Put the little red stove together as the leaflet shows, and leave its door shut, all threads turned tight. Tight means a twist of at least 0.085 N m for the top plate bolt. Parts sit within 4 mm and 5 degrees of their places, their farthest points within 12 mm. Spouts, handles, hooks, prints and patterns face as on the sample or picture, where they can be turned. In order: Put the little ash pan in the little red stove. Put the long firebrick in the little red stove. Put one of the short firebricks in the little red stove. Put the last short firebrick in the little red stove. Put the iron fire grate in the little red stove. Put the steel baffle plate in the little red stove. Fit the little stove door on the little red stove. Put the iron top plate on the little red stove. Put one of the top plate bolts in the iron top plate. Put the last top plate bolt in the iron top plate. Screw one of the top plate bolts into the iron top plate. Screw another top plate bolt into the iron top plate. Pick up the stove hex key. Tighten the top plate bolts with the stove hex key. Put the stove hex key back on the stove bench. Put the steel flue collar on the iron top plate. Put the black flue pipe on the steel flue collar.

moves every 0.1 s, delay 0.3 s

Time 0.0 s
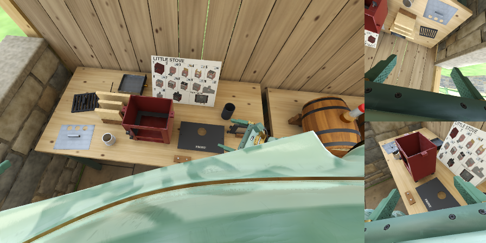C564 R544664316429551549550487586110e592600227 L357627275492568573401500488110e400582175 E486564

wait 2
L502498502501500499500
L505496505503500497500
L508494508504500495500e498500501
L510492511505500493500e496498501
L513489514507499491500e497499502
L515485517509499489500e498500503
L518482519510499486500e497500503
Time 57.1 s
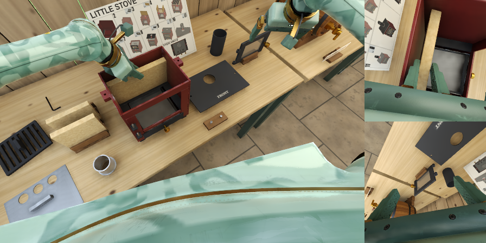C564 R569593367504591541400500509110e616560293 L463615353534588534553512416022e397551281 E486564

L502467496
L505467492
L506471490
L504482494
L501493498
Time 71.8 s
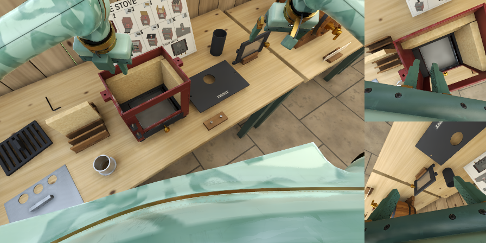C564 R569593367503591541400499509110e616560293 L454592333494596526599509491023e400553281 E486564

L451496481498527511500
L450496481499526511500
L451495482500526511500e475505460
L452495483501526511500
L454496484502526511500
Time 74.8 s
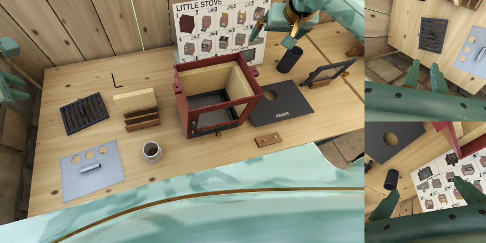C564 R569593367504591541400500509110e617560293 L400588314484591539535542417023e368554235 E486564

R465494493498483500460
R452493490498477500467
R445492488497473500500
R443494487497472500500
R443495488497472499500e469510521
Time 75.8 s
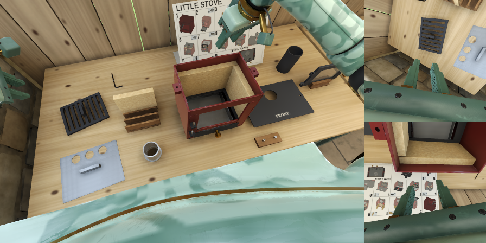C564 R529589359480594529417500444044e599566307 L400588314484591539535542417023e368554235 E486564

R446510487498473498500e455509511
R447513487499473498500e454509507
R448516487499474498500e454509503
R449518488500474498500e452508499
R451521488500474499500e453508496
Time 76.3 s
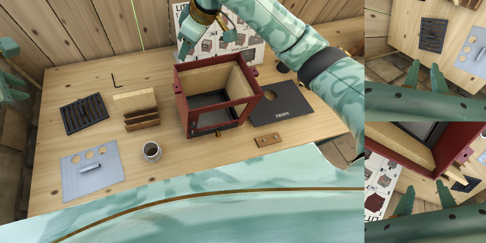C564 R499593352473595512456499410044e576570315 L400588314484591539535542417023e368554235 E486564

R452524489500475499500e453507493
R454527489501477498500
R459526491501479498500
R467522492501483499500
R481514495501490500500
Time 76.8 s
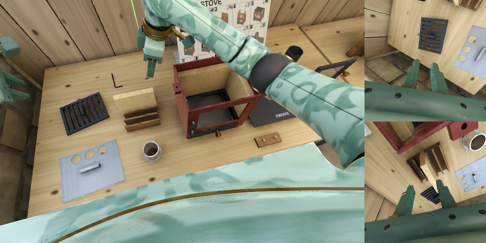C564 R472605345474597497504498400044e550574314 L400588314484591539535542417023e368554235 E486564

R495505499
hold
hold
hold
hold
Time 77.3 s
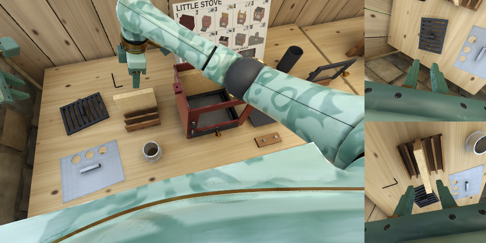C564 R460612342477597493525499403044e535574311 L400588314484591539535542417023e368554235 E486564

R497512499
R493525499
R491530499
R491528498
R493525498
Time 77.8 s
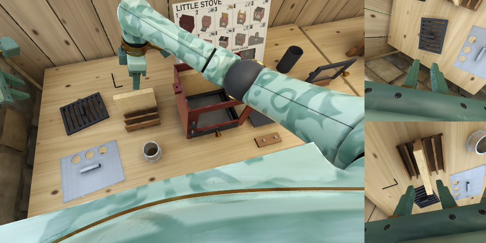C564 R459616342477597493525499403044e535575310 L400588314484591539535543417023e368554235 E486564

R494522498
R495519499
R496516498
R498509499
hold
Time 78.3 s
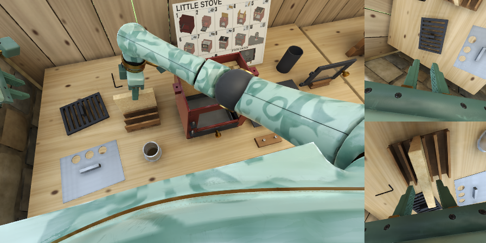C564 R455630341477597493525499403044e530577306 L400588314484591539535542417023e368554235 E486564

hold
hold
R500500500500499500460
R500500500500499500460
R500499499500500500460
R500499499500500500481
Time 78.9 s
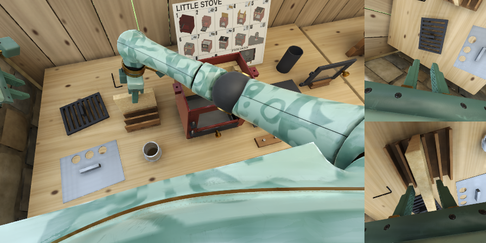C564 R454634341477597493525499403044e528578305 L400588314484591539535542417023e368554235 E486564

R501497499
R501486500
R500473500
R500462500500502501500
R501455500500505501500
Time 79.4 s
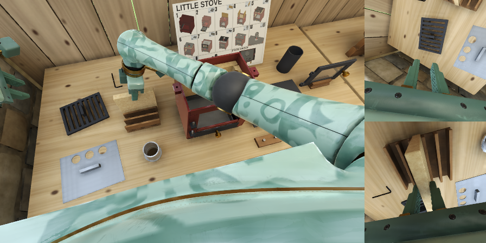C564 R454633341477597493526499403019e528578305 L400588314484591539535542417023e368554235 E486564

R502449500499510500500
R502445499498515500500
R504444499499518500500
R506445499499518500500
R508450499498519500500
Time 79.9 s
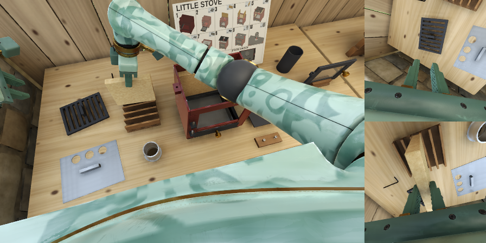C564 R455611341476597495515498401019e530574309 L400588314484591539535542417023e368554235 E486564

R511454498498519500500
R513460497498519500500
R515465497498520500500
R517470497498520500500e517482511
R519474496498519501500e519483510
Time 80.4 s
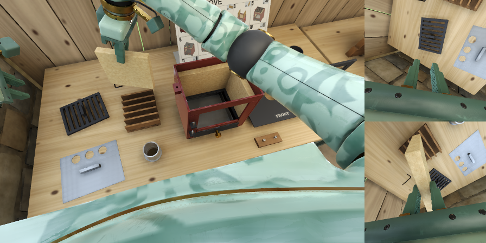C564 R459584340475597501480496402019e535562317 L400588314484591539535542417023e368554235 E486564

R521479495498519501500
R523482495499519501500
R526486494499519501500
R528490494498520501500
R531494493498520501500
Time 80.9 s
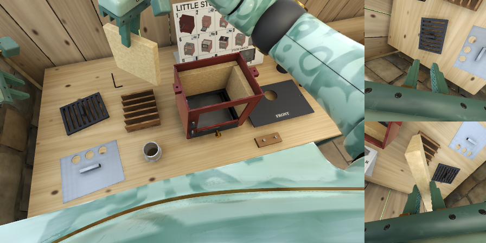C564 R468571339476597507447493415019e545552323 L400588314484591539535542417023e368554235 E486564

R533496492498519500500e533491502
R535498491498519501500e534495499
R537501491499520501500
R541503491499520501500
R542505491499519501500
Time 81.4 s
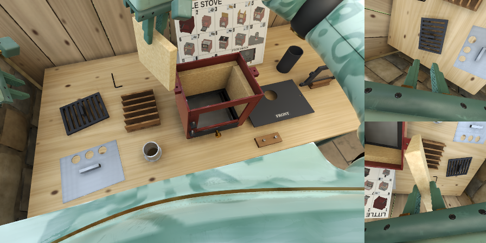C564 R484567335478597513421490439019e561545325 L400588314484591539535542417023e368554235 E486564

R541506491499518501500
R535505491499515501500e532499490
R521502494499509500500e518500494
Re506499498
R501499500
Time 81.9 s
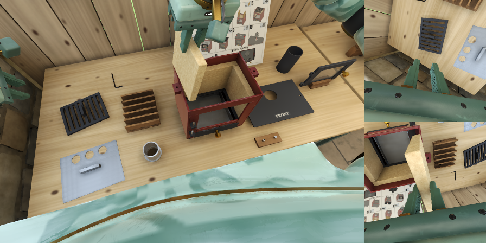C564 R505570331481596520406487469019e582543322 L400588314484591539535542417023e368554235 E486564

hold
R501500500
R499505502
R498511504501501500500
R498514502
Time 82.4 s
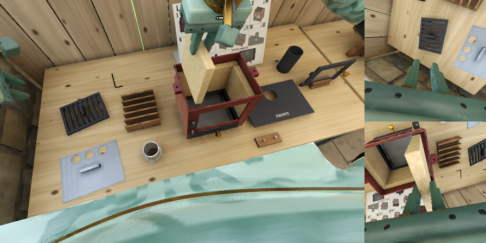C564 R508571330482596520404488474019e587543320 L400588314484591539535542417023e368554235 E486564

R500516498
R501516495
R501516494
R500518496
R499520498
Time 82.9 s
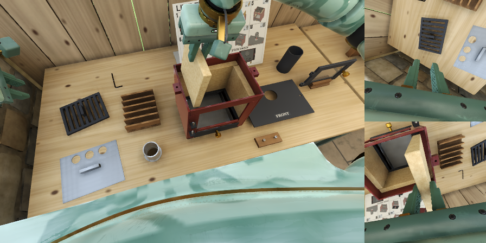C564 R508578331482596521404488475019e587547320 L400588314484591539535542417023e368554235 E486564

R499524498e499522494
R499530498
R498535499
R498538499
R498537499
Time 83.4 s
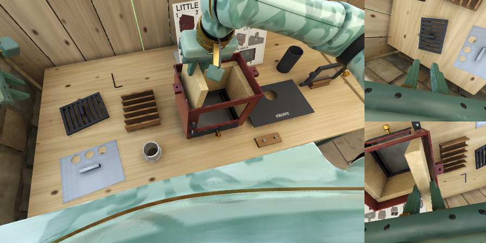C564 R507590330482596522404488475019e587556317 L400588314484591539535542417023e368554235 E486564

R497535499
R496527499
R497520499e496516491
R497514499
R498510499
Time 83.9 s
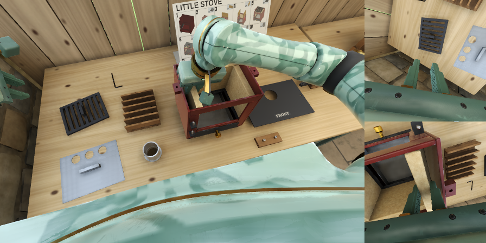C564 R506610330483596521404488475019e587570311 L400587314484591539535542417023e368554235 E486564

R499505499
R500501499500500500500
hold
hold
R500500500500500500510
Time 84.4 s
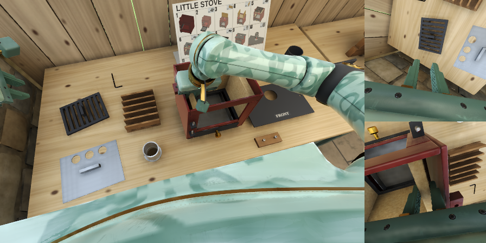C564 R505616330483596521404489475019e586575308 L400588314484591539535542417023e368554235 E486564

R500500500500500500504
R497496499
R497491499
R500486499
R500481499
R501476500
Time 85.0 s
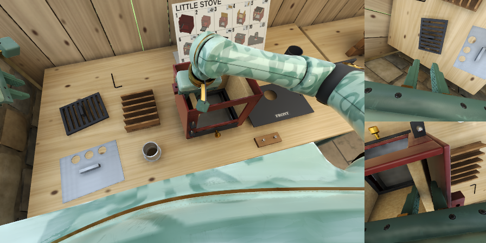C564 R505616330483596521404489475023e585575308 L400588314484591539535542417023e367554235 E486564

R503470501
R507467502
R510468502
R509476501
R504488500
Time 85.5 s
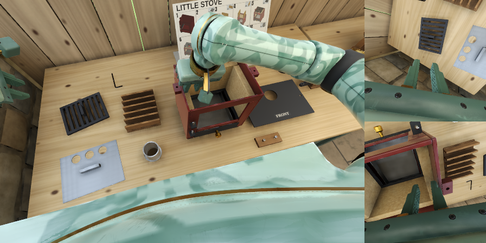C564 R506605330483596521404489475023e586568312 L400588314484591539535542417023e368554235 E486564

R501497500
hold
hold
R513500507500493497500 L500510504497509501512
R527499515500485493500e516498493 L500522509494518501500
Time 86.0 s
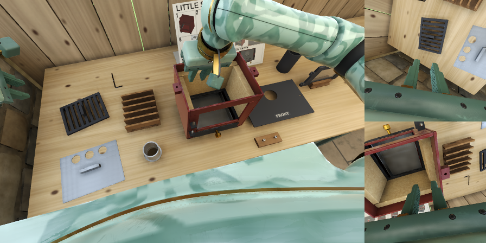C564 R509595331483596521404488475023e589561315 L400588314484591539535542417023e368554235 E486564

R537499521500480490500e520496491 L500530513492524502500
R542499523501477488500e520494491 L499534515491527503500
R545498525502476487500e520494490 L498537515491529505500
R544498526503476487500 L498536515492529506500
R545498527504475488500 L498536515493529506500
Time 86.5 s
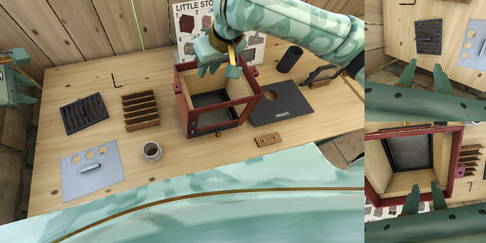C564 R518594336488598518410497457023e594560312 L400596318491593535515536408035e369558237 E486564

R545499526505475488500 L497536515493529507500
R544498527507476489500 L497536515494530509500
R543498527508476489500 L497536515495530509500
R543497527508476490500e518504481 L496535516496529509500
R541497527509476491500 L496534516497528510500
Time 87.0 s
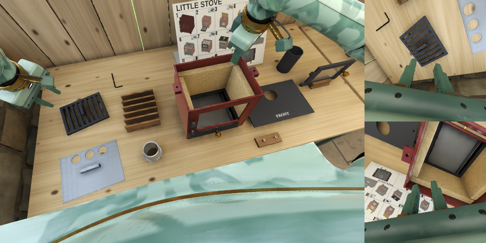C564 R543594350501598522439518423023e605557306 L399616326497597523461520410035e376567245 E486564

R537497525509478492500 L496531515498526510500
R530497520508482494500 L497525512499521508500
R517498511505489497500 L498514507500513505500
R505499503
hold
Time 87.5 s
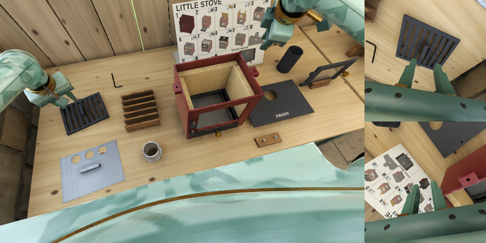C564 R565593365505593537481538409023e615558296 L397634335491598518419503442035e385574254 E486564

hold
hold
hold
hold
hold
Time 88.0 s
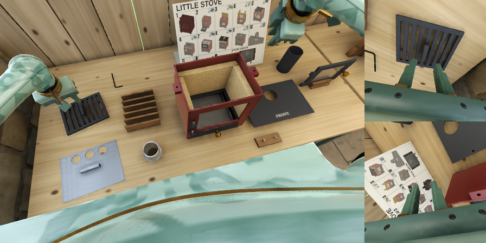C564 R570593368503591542491542410023e617557293 L397638337489597519413500451035e387575256 E486564

R500500499
hold
R500499499
hold
L499507501
L498519503
L498528505501500499500
L497530505
L497528504
L498525504
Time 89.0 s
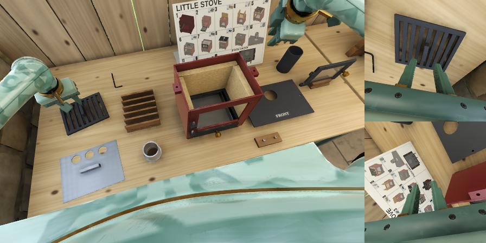C564 R570593368503591542491542410023e617557293 L396642337489597519413500451035e388577256 E486564

L498521504
L498519504
L498513502
L499505501
hold
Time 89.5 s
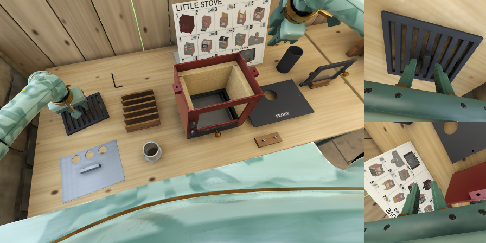C564 R570593368503591542491542410023e617557293 L395657340490597520413501451035e395581260 E486564

hold
hold
L500500499500500500465
hold
hold
hold
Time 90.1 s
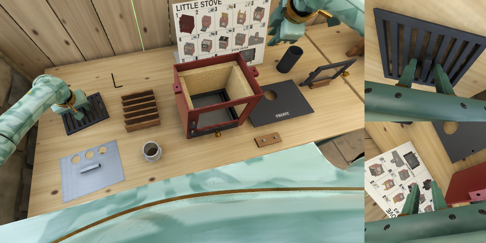C564 R570593368503591542491542410023e617557293 L394660341490597520413501451035e397582261 E486564

L500493500
L501480500
L508465501500501500500
R501499498 L520454501501503500500
L529447499501505500500
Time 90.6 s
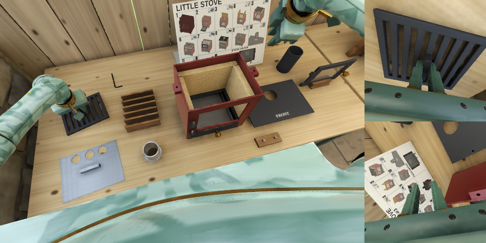C564 R570593368503591542491542410023e618557293 L394660340489597520413500451012e397582261 E486564

L533447500501506500500
L534450501501506500500
L535452500501506499500
L534451500501506499500
L535451499501506500500
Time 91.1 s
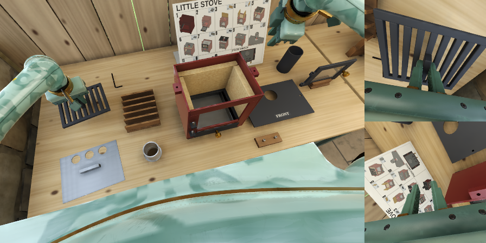C564 R570593368503591542491542410023e618557293 L405639339490598520410500456012e391577259 E486564

L535451500501506500500
L535451500501506500500
L535451500501506500500
L535451499501506499500
L533453499502505499500
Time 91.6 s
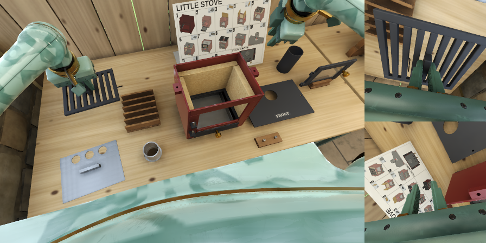C564 R570593368504591542491542410023e618557293 L423616339493598520406500466012e391571265 E486564

L530457499502505500500
L521469499
L510482499501502500500
hold
hold
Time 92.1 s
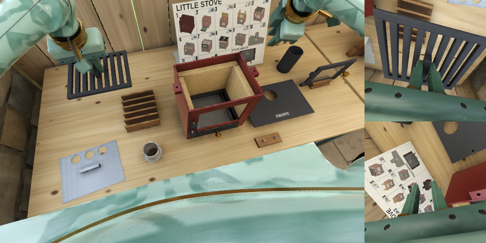C564 R570593368504591542491542410023e617557293 L440595338495598521403500475012e395559275 E486564

hold
hold
L501495499
L501494499
hold
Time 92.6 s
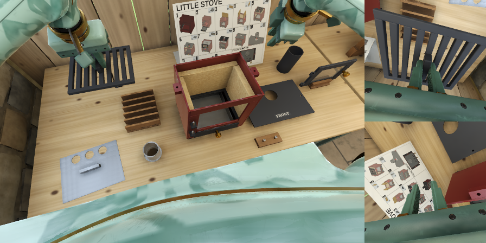C564 R570593367504591542491542410023e618557293 L442591338495597522403501477012e395557277 E486564

L501495499
hold
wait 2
B499497502
B497491506
L502495498 B495484511
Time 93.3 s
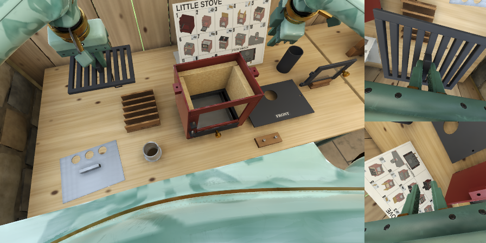C564 R570593367504591542491542410023e618557293 L443591338495597522403501477012e396557277 E486564

B493477514
B492471518
B491466521
B490462524
B488458526
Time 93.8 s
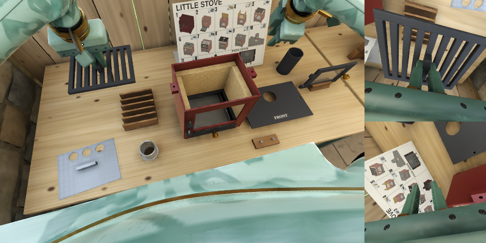C564 R570593367504591542491542410023e618557293 L443591338496597522403501477012e396557277 E486564

B487456528
B487454529
B488454529
B488454529
B488455528
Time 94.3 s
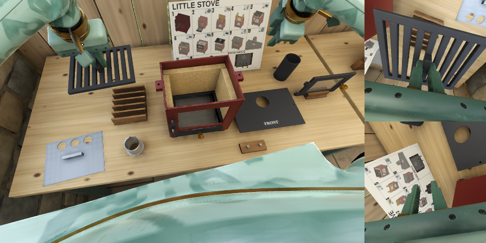C564 R570593367504591542491542410023e618557293 L443591338496597522403501477012e396557277 E486564

B488458526
B489462524
L499496499 B490466522
B492471518
B493476515
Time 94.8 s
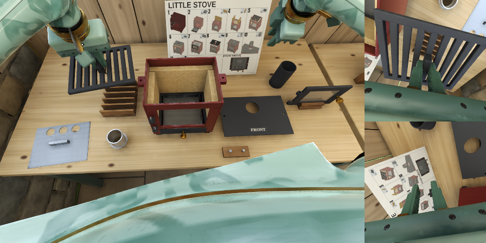C564 R569593368503591542491542410023e617557293 L443591338495597522403501477012e395557277 E486564

B495483510
B497490506
hold
hold
hold
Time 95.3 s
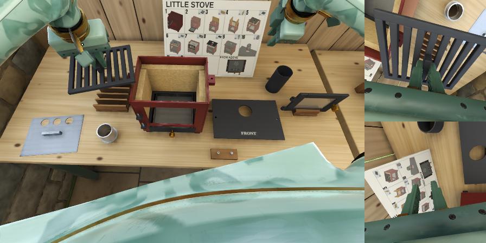C564 R569593367503591542491542410023e617557293 L442591338495597522403501477012e395557277 E486564

hold
hold
hold
hold
L514496498500504500500
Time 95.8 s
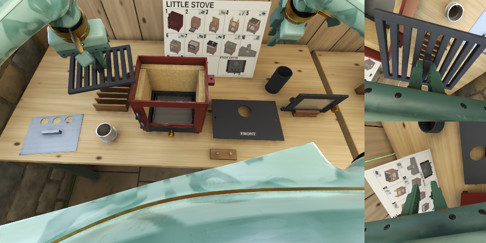C564 R570593367504591542491542410023e618557293 L443591338495597522403501477012e396557277 E486564

L530496497500507500500
L544496497500508500500
L550496497501508500500
L552498496501508500500
L552499496500508500500e535504516
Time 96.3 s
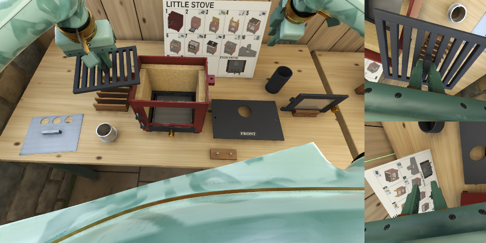C564 R570593367504591542491542410023e618557293 L449591338497597522402501482012e399557279 E486564

L551500496500507500500e537505514
L551501496500507499500e537503512
L545502496500506499500e533502508
L535502497500505500500e527502505
L520500498501503500500e515500503
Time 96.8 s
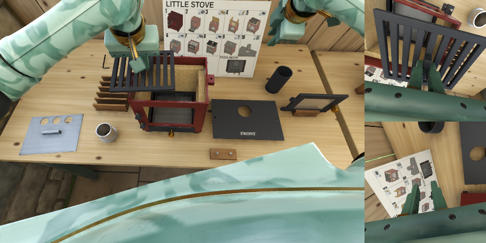C564 R570593367504591542491542410023e618557293 L476592337499597522400500496012e416558288 E486564

Le504499501
hold
hold
hold
hold
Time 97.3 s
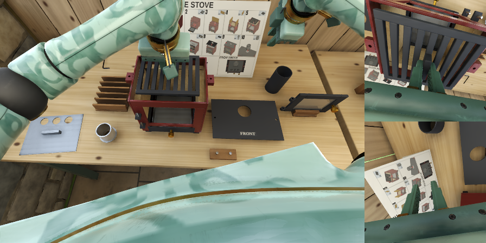C564 R569593367503591542491542410023e617557293 L491595336502597523400501504012e428560290 E486564

hold
L499496498
hold
hold
hold
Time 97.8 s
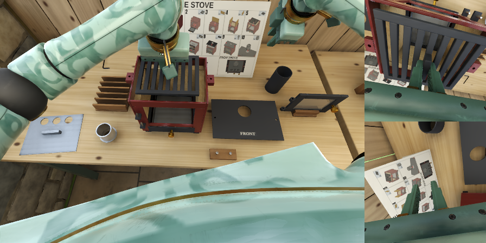C564 R569593368503591542491542410023e617557293 L491595336502597523400501504012e428560290 E486564

L502502501500500497500
L503508502500500495500
L502514500
L501515498500500499500
L501515496
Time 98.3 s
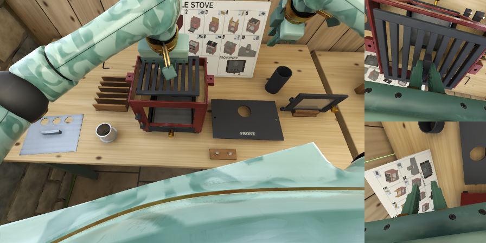C564 R569593368503591542491542410023e617557293 L491597337505597522400504504012e428561290 E486564

L500513495
L500509496
L499505498
L498501498
L496499498
